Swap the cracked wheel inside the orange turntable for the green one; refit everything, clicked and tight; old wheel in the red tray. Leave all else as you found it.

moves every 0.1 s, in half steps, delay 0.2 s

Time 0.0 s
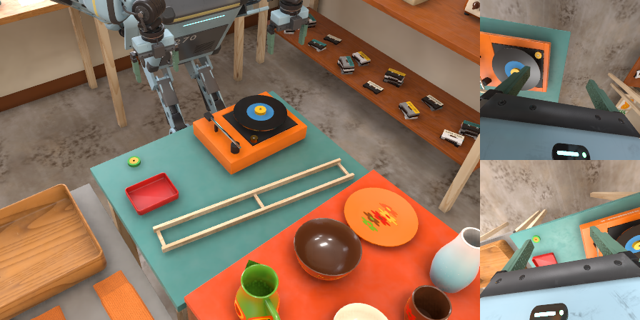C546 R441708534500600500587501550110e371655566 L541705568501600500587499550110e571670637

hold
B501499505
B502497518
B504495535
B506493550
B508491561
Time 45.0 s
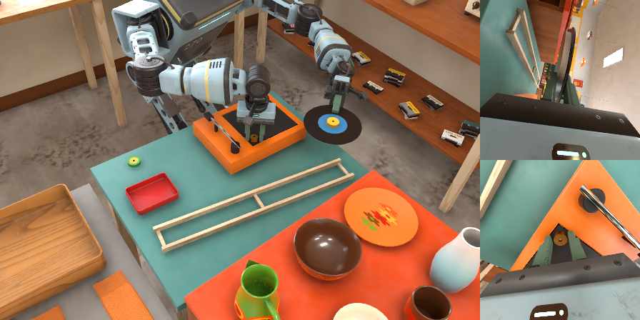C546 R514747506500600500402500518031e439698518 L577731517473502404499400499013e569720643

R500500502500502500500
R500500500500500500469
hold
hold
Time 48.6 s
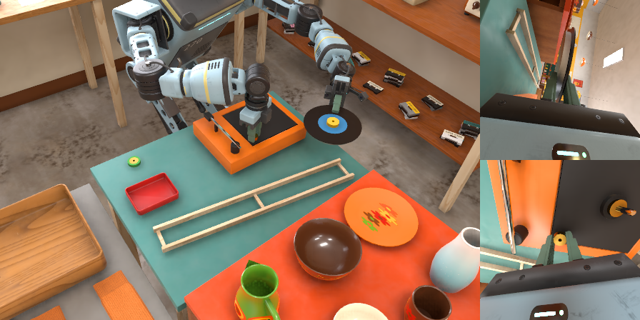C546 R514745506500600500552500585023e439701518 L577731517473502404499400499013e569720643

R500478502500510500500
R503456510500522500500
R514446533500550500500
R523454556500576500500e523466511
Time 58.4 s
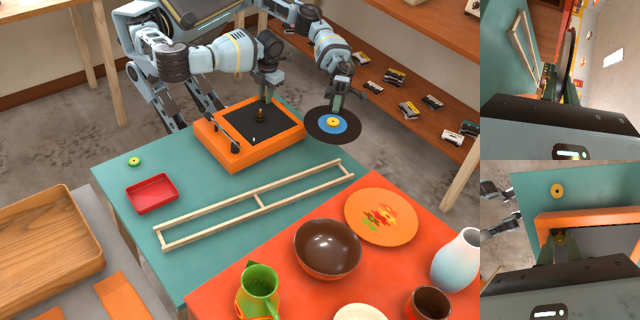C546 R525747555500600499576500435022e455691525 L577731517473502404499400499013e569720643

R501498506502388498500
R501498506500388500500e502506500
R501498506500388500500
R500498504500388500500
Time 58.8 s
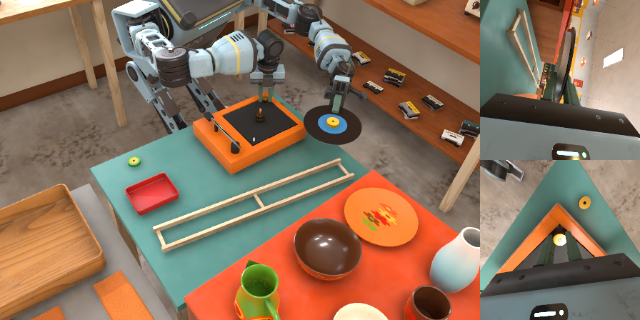C546 R525747555500600500597500524022e455694524 L577731517473502404499400498013e569720643

R498498504502388500500 L500496502
R498498504502390500500e500510498
R498498504500390500500
R498498504500396500510
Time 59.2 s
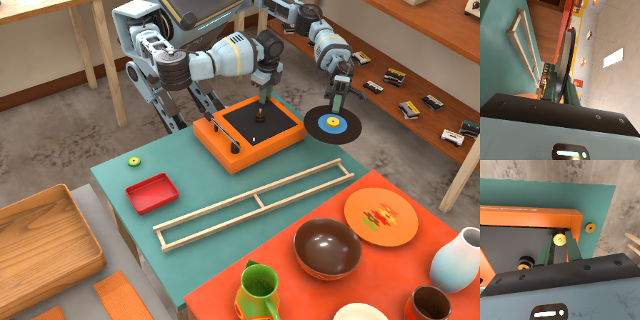C546 R525747555500600500547500588022e455697524 L577731517473502404499400499013e569720643

R498498504500434500509
R498500502500476500500
hold
R500500500500508500500
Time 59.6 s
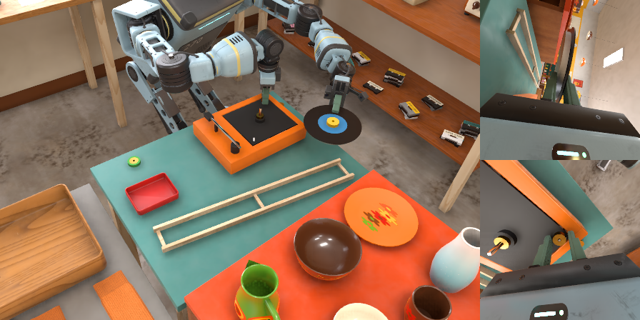C546 R525747555500600500499500600031e455698524 L577731517473502404499400499013e569720643

R500500500500548500500e498490500
R500500502500588500500
R500500502500606500500
R500502500502610500500e498486502
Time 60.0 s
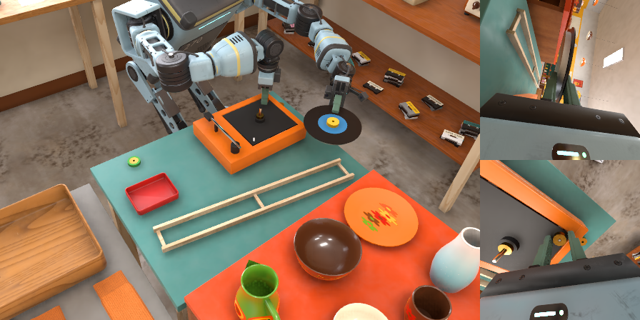C546 R525747555500600500523500597031e455698524 L577731517473502404499400499013e569720643

R500500500502610500500
R500498500500610500500
R500498502500610500500
R500500500500612500500e498486502
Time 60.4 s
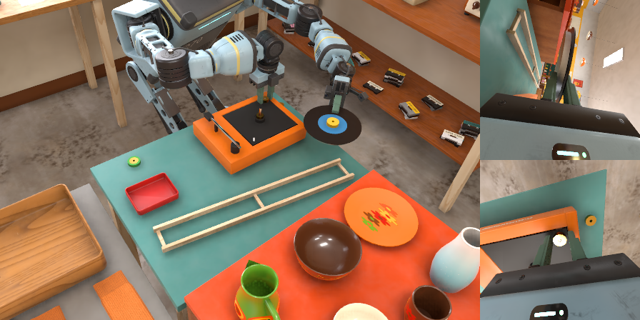C546 R525747555500600500587500549031e455695524 L577731517473502404499400499013e569720643

R498500500500612500500
R500500500500610500500
R500500500500610500500e500486504
R500498500500610500500
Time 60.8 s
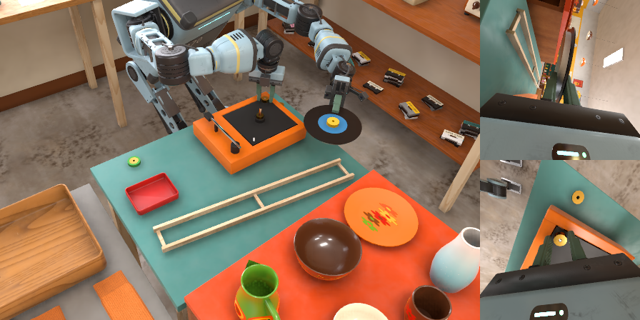C546 R525747555500600500595500468031e455693525 L577731517473502404499400499013e569720643

R498498500502612500500
R500500500502612500500e498482504
R500500500500612500500
R500500502500610500500
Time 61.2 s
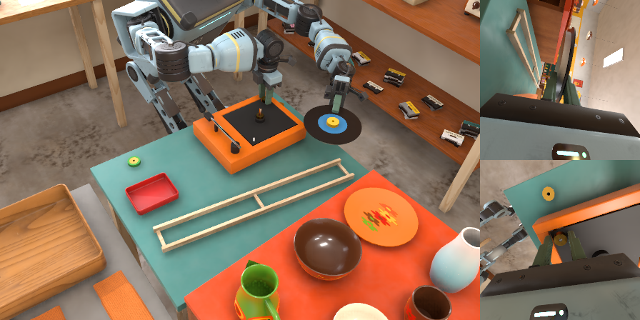C546 R525747555500600500539500408031e454690525 L577731517473502404499400499013e569720643

R500500500500610500500
R500500500500610500500e499480506
R500500502500610500500
R500498502500610500500
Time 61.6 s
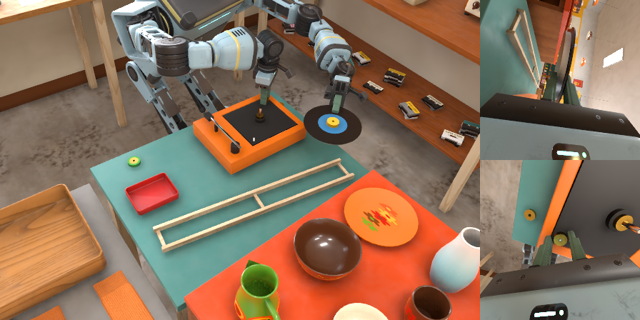C546 R525747555500600500458500409031e454687526 L577731517473502404499400499013e569720643

R500500500500608500500
R500500500500610500500e501480508
R498500500502610502500
R500498500502612500500
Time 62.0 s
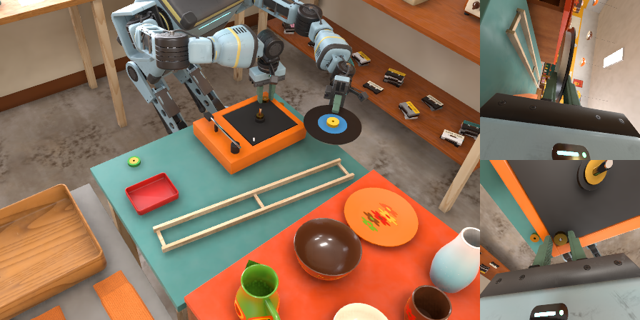C546 R525748555500600500405500470031e454683528 L577731517473502404499400499013e569720643

R500500500500612500500e501476512
R500500500500602500500
R500498502500564500500
R498500500500522500500
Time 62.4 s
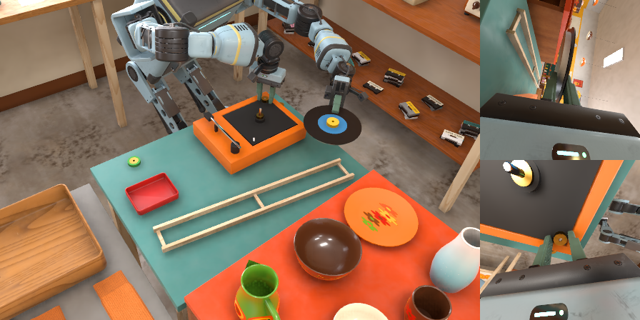C546 R525748555500600500414500551031e454678530 L577731517473502404499400499013e569720643

R498500500
R500500500500500500469
hold
hold
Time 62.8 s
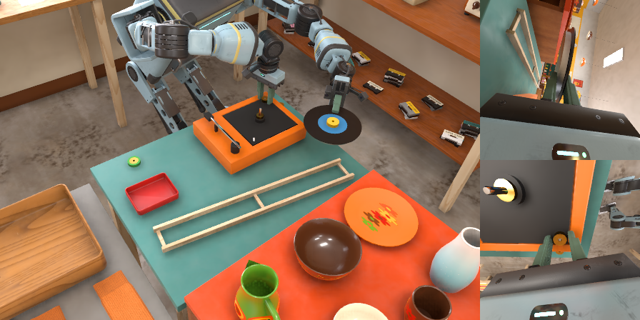C546 R525747555500600500425500566031e454676530 L577731517473502404499400499013e569720643

hold
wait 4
R500500500500452500500
R500500500500406500500
R500500500500392500500
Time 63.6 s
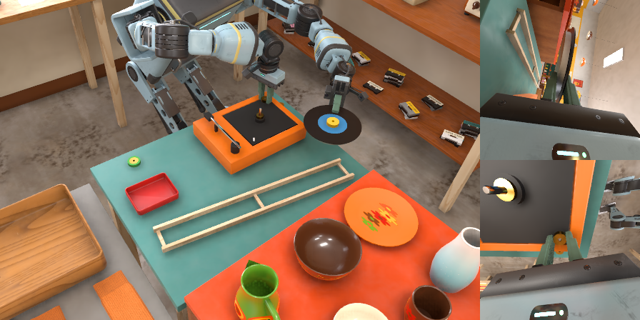C546 R525747555500600500425500566023e454676530 L577731517473502404499400499013e569720643

R500500500500392500500e501516494
R500500500500390500500
R502500500500390500500
R502500500500390500500
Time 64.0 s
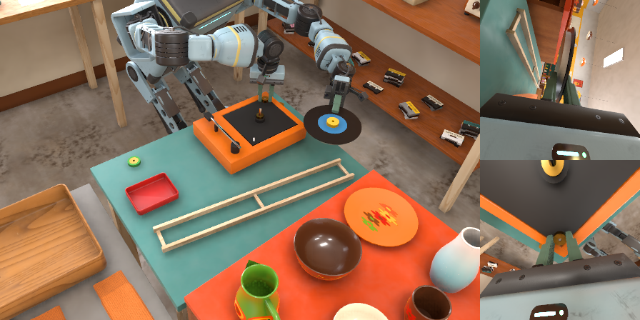C546 R525747555500600500401500485023e454682528 L577731517473502404499400499013e569720643

R502498500500390498500
R502500500500388498500e500510496
R502500500500388498500
R502500502500388498500
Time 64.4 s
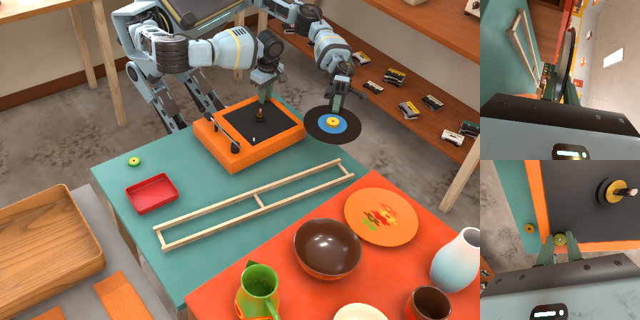C546 R525747555499600500436500423023e454686527 L577731517473502404499400499013e569720643

R504500502500390498500
R504498502500388498500
R504498502500390498500e500514496
R502500502500388498500
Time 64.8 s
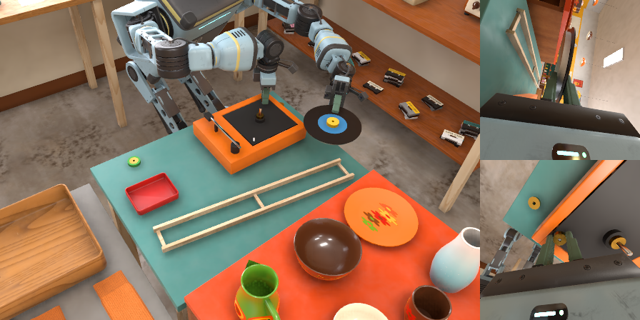C546 R525747555499600500514500401023e455689526 L577731517473502404499400499013e569720643

R502500504500390498500e500508498
R502500504500390498500
R502500504502388498500
R502498504502388500500
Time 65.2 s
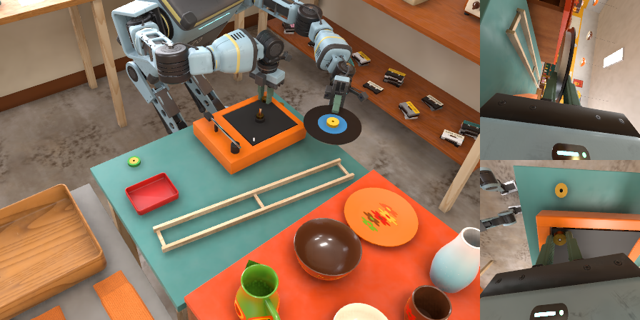C546 R525747554500600499583500444023e455691525 L577731517473502404499400499013e569720643

R502498504500388500500e504510500
R500498504500390498500
R500500504500388498500
R500500504500390500500e502508500
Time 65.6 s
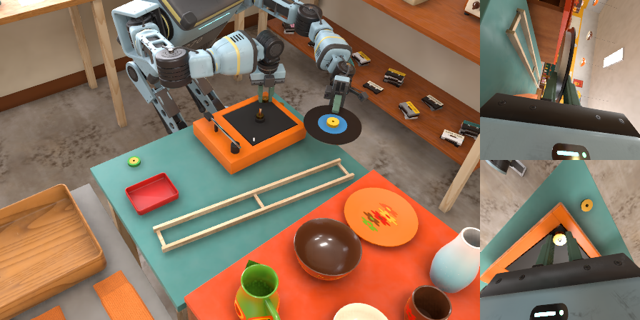C546 R525747554500600500597500524023e455695524 L577731517473502404499400499013e569720643

R500500504500388500500
R500500504500388500500
R498498504500396500510
R498500504500434500508
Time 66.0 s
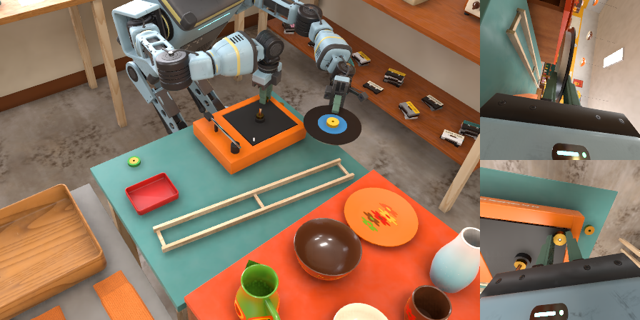C546 R525747555500600500538500593023e455698524 L577731517473502404499400499013e569720643

R500500502
Re498492500
R500498500500508500500
R498498500500546500500
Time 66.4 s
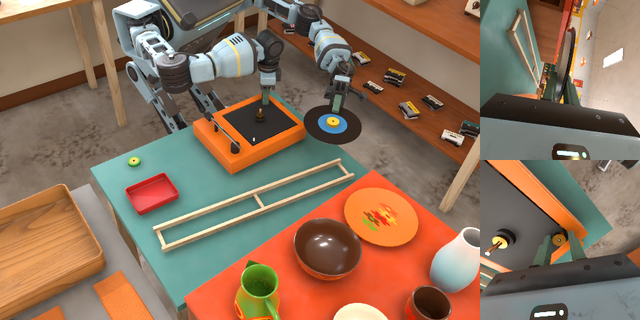C546 R525747555500600500499500600031e455698524 L577731517473502404499400499013e569720643

R498502500500588500500
R500500500500608500500
R500500500502610500500e498486502
R500500502502610500500
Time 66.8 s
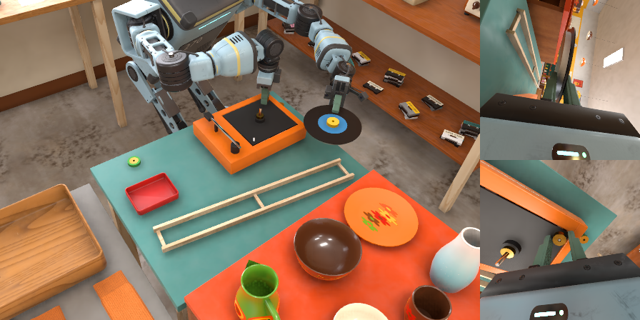C546 R525747555500600500533500595031e455697524 L577731517473502404499400499013e569720643

R500498500500610500500
R500498502500612500500
R500500500500610500500e498486502
R500500500500610500500
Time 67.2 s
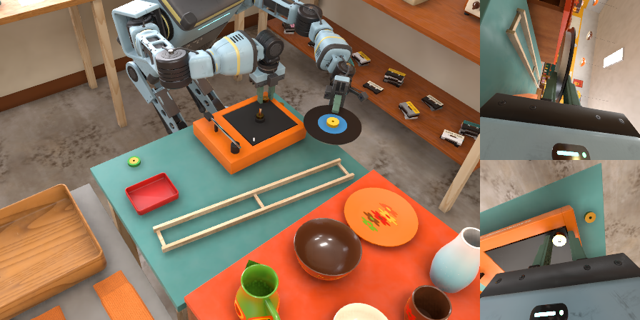C546 R525747555500600500592500539031e455695524 L577731517473502404499400499013e569720643

R500500500500610500500
R498500500502610500500e498488502
R498498500502610500500
R498498500500612500500
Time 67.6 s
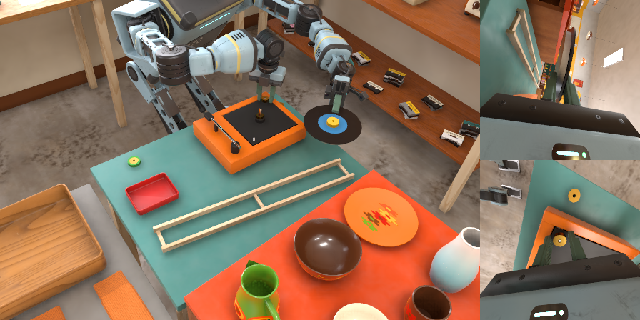C546 R525747555500600500586500449031e455692525 L577731517473502404499400499013e569720643

R500500500500610500500e498482504
R500500502500610500500
R500500500500610502500
R500500500500610500500e501482506
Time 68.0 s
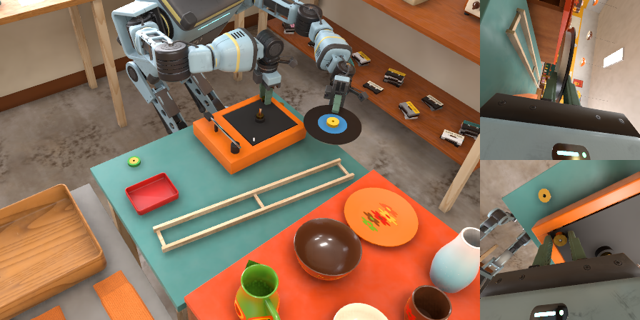C546 R525747555500600500529500404031e454689526 L577731517473502404499400499013e569720643

R500500500500610500500
R498498502500610500500
R500498502500610500500
R500500500500610500500e501480508
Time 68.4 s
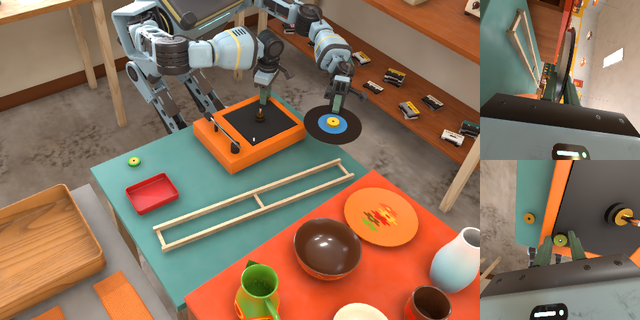C546 R525747555500600500440500420031e454685527 L577731517473502404499400499013e569720643

R500500500500612500500
R500498500500610500500
R500500500500610500500e501478510
R498500500500612500500
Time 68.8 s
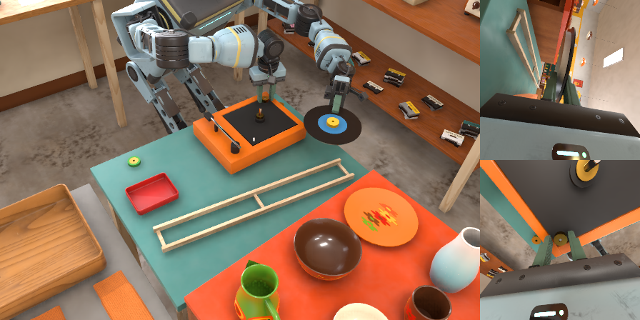C546 R525747555500600500402500480031e455682528 L577731517473502404499400499013e569720643

R498498500500604500500
R500500500500564500500
hold
R500500502
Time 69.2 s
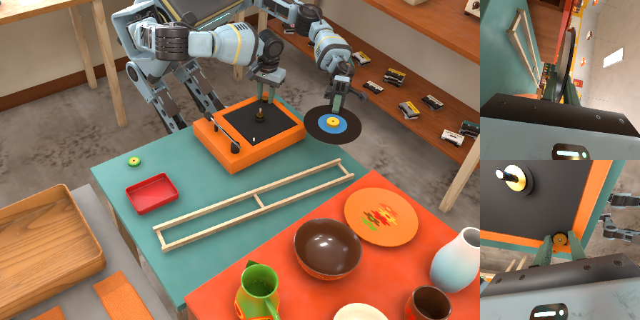C546 R525747555500600500418500558031e454677530 L577731517473502404499400499013e569720643

R498500502500500500469
hold
hold
hold
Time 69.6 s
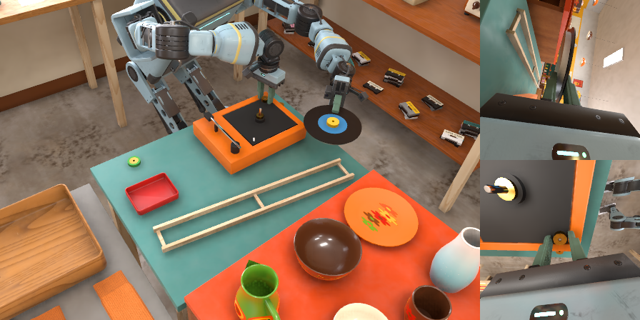C546 R525747555500600500425500566025e455677530 L577731517473502404499400499013e569720643

hold
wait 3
R500498500500454500500
R500498500500406500500e499516492
R500498500500390500500
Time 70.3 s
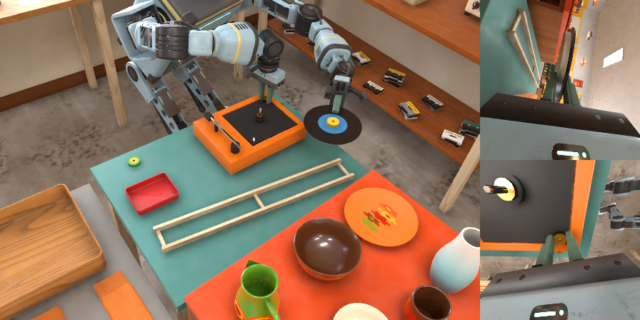C546 R525747555500600500422500563024e455677530 L577731517473502404499400499013e569720643

R500498500500392500500
R500498500500390500500
R500498500500390500500e499514494
R502498500500388500500
